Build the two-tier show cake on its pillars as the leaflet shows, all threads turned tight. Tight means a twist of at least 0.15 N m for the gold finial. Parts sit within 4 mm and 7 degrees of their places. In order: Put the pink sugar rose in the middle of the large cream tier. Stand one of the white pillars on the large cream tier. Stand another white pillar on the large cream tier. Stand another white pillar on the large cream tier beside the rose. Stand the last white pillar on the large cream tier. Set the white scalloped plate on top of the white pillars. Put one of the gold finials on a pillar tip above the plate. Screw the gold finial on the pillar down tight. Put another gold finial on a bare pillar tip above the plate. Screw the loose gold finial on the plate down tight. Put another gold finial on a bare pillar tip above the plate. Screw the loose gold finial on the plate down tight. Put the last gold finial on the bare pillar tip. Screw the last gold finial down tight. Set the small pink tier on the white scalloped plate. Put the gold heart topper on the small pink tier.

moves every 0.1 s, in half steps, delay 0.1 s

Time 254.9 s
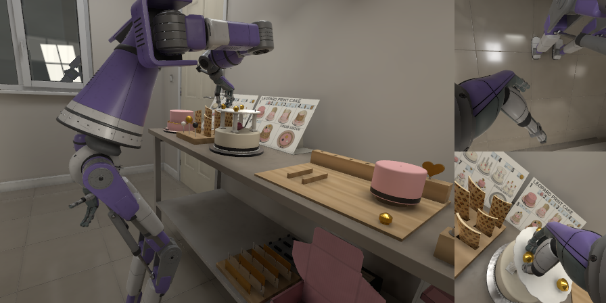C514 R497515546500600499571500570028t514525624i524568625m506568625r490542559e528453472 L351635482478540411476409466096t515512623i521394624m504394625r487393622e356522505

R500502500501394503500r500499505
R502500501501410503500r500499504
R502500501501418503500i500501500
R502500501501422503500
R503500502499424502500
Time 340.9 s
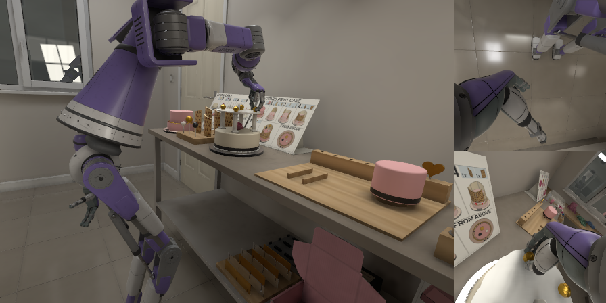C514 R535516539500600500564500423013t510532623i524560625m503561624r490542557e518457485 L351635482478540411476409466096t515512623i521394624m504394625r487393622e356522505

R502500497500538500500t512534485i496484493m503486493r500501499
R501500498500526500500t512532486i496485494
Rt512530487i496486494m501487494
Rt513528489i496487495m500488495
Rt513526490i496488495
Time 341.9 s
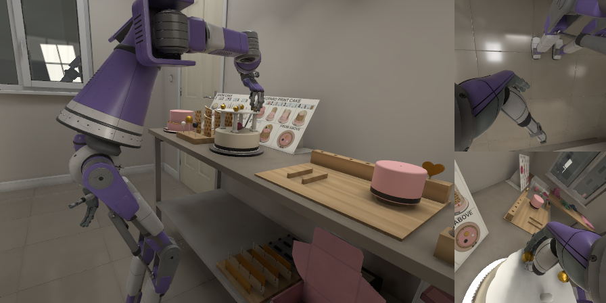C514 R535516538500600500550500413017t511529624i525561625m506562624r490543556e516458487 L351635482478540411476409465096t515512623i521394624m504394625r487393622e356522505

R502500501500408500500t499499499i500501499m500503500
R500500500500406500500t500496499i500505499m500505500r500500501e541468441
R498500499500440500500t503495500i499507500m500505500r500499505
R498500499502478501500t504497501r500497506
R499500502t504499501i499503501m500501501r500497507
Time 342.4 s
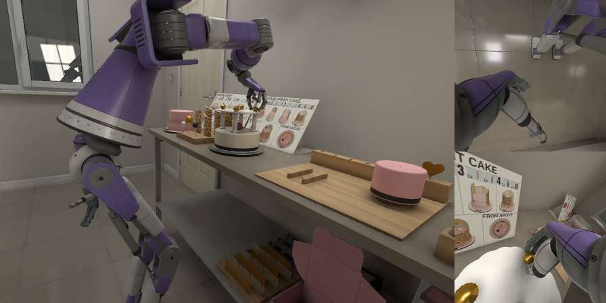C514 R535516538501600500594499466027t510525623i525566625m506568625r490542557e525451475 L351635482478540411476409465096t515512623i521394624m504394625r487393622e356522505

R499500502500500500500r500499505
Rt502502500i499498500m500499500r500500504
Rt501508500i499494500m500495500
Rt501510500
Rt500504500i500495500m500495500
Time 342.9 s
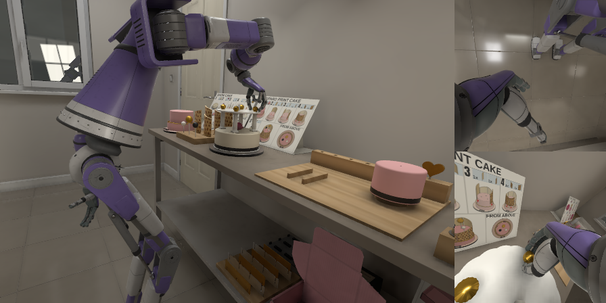C514 R535516538500600500595500468026t515526624i524567625m506568625r490540565e526451475 L351635482478540411476409465096t515512623i521394624m504394625r487393622e356522505

Rt500498500m500495500
Rt500501500i500498500m500499500
Rt502516495i499493497m500494497r500500499
R500500500t504532487i498486494m500487493r500500497
R500500500500502500500t506542478i497480491m499481490
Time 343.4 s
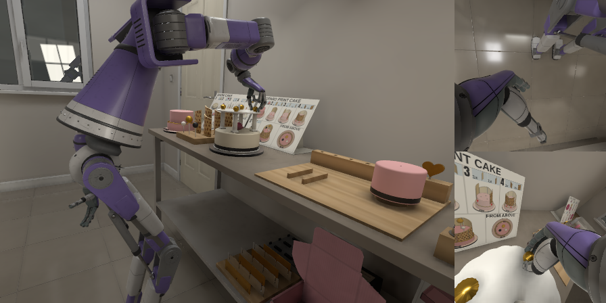C514 R535516538500600500595500468016t515531624i524562625m506563625r490540565e526451475 L351635482478540411476409465096t515512623i521394624m504394625r487393622e356522505

R503498499500516500500t506540480r500500497
R503498499500534500500r500500497
R503498499500542500500i495481492
R503498499500546500500r500500497
R503498499500546500500e478504528
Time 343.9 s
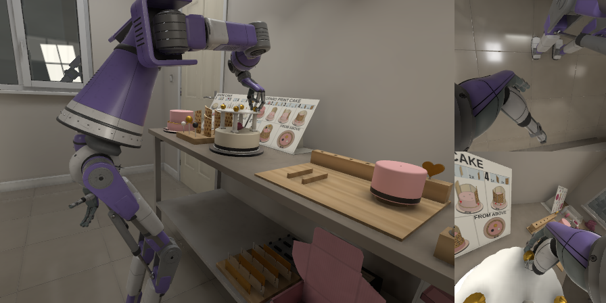C514 R535516539500600500585500447013t511532623i526560624m504561624r490540561e524453478 L351635482478540411476409466096t515512623i521394624m504394625r487393622e356522505

R504498498500546500500t511536482i495483493m501484492r500501497
R502498497498544499500t513535483i496484494
R501498498500542500500t514535484m501485493r500501498e484534523
R501500498500530500500t515534484i496485494r500501499
R502500497t515532486i495485494
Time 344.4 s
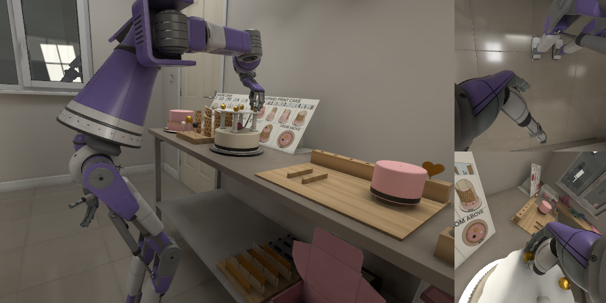C514 R535516539500600500558500419013t508533623i526560625m504561624r490541557e518458485 L350635482478540411476409466096t515512623i521394624m504394625r487393622e356522505

Rt516531486m501488494r500501499
Rt516530487i497485494m501488495r500501499
Rt513524491i497488495m501491496
Rt505510498i498495499m500496499
Rt499500500i499500500m499500500r500499501
Rt500499500i500501500m499501500
Rt501499500i500502500m499502500
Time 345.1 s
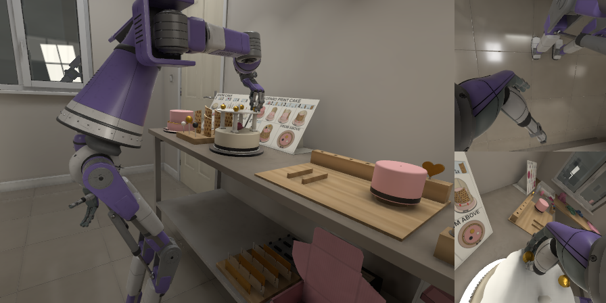C514 R535516538500600500556500417017t507530624i524562625m505562625r490542556e518459486 L351635482478540411476409465096t515512623i521394624m504394625r487393622e356522505

Ri500503500m500503500
Rt502496500i500505500m500505500r500500501
Rt505494500i500505500m501506500r500499505
Rt507495500m501504500r500499505
Rt505498500i499502500r500499506
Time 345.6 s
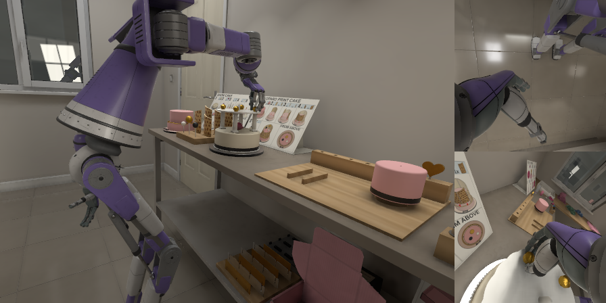C514 R536516538500600500556500417028t510524624i524568625m505568625r490541560e518459486 L351635482478540411476409465096t515512623i521394624m504394625r487393622e356522505

R500498500m501501501r500499505
R500484500500498500500t501501501
R500466500500496500500r500500502e500470496
R500458500500478500500e507456488
R499458502500458500500e513444475
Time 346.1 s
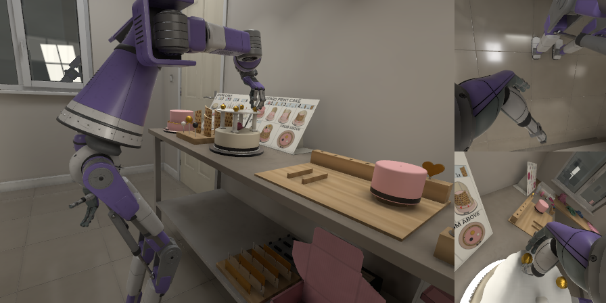C514 R536511538500600500558500419030t514524625i523569625m506570625r490540566e518454485 L351635482478540411476409465096t515512623i521394624m504394625r487393622e356522505

R500466500500446500500e514432466
R501470498500444500500e514436462
R501472498499448502500
R500476500499458502500
R500486500500474500500
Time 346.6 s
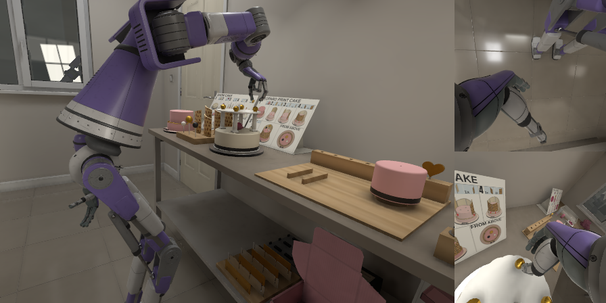C514 R535503538500600500587500451030t514524625i523569625m506570626r490540566e522442477 L351635482478540411476409465096t515512623i521394624m504394625r487393622e356522505

hold
hold
hold
B501499500
B504494500
B509488500
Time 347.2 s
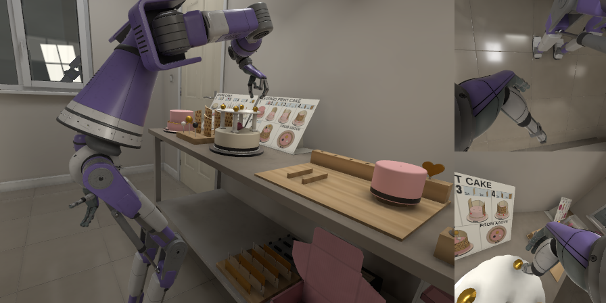C514 R536501538500600500592500461030t514524625i523569625m506570626r490540566e524440474 L351635482478540411476409466096t515512623i521394624m504394625r487393622e357522504

B515481500
B519475500
B522470500
B524468500
B526466500
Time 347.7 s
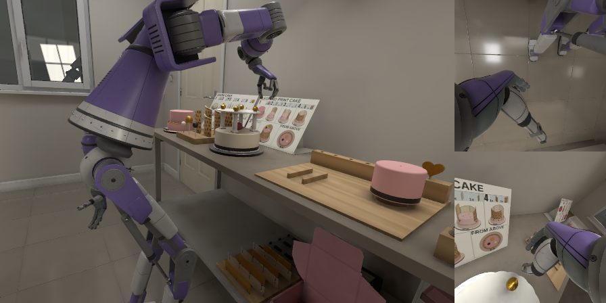C514 R550502533500600500592500461030t514524625i523569625m506570626r490540566e540440469 L365635477478540411476409466096t515512623i521394624m504394625r487393622e373522499

B526465500
R502500501 B525466500
B523468499
B520473499
B517477500
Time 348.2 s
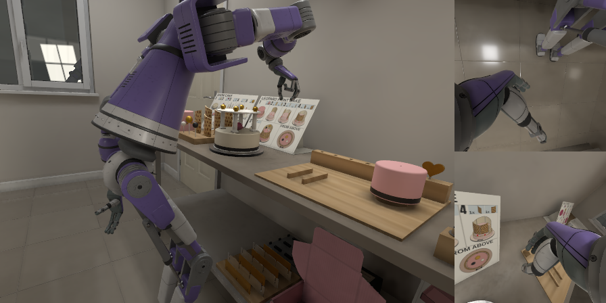C514 R570502527500600500592500461030t514524625i523569625m506570626r490540566e557440463 L385635470478540411476409465096t515512623i521394624m504394625r487393622e390522493

B513484500
B507490500
hold
hold
hold
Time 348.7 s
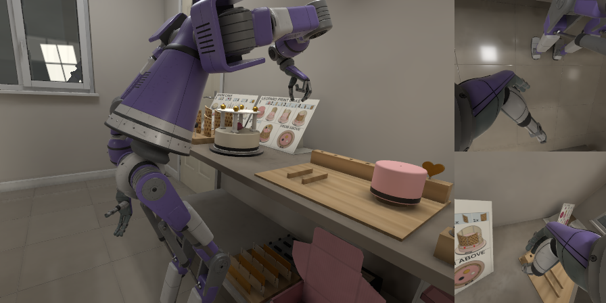C514 R579502523500600500592500461030t514524625i523569625m506570626r490540566e566440460 L394635467478540411476409466096t515512623i521394624m504394625r487393622e399522490

hold
hold
hold
hold
R505500480500498500500
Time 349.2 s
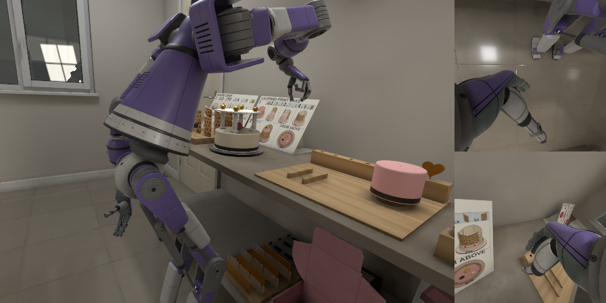C514 R579501524500600500592500461030t514524625i523569625m506570626r490540566e566440460 L394635467478540411476409466096t515512623i521394624m504394625r487393622e399522490

R517500454500494500500
R532498418500488500500
R539498392500484500500e549484387
R544498372500484500500e543484362
R548498362499482502500e534492347
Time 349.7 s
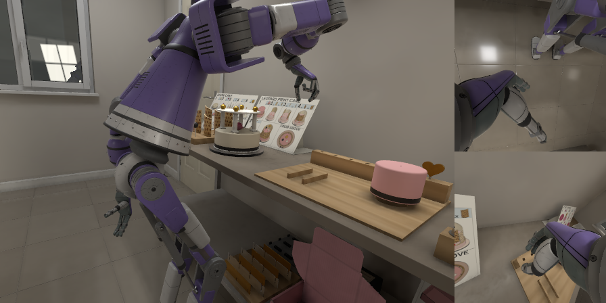C514 R585501505501600500595499470030t515524625i523569625m506570626r490540566e576437436 L394635467478540411476409466096t515512623i521394624m504394625r487393622e399522490

R549500361499482502500e519500340
R549500361500482500500e505512333
R548500362500482500500e487522334
R550498362500480500500e470534333
R553500366497482501500e456548343
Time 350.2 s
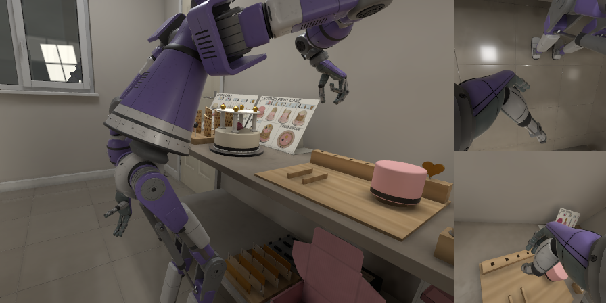C514 R598501468500600501599500487030t515524625i523569625m506570626r490540566e575442392 L394635467478540411476409466096t515512623i521394624m504394625r487393622e399522490

R553502366497482501500e441562355
R553502361500482500500e423570363
R549500364500482500500
R549500361500482500500
R545504363498482499500
